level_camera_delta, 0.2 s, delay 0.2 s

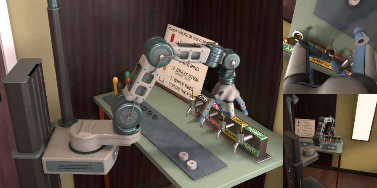R 326 868 1442, 0 100 0, -25 0 97, 11, tips 0 -15 128, 100 0 154, 0 15 127, -100 0 155. Base. Camera 1011, -1 46 89, 100 2 0

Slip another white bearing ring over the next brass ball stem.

R500509500500500500489t500503498i501500499m500498498r499500500 B500500500
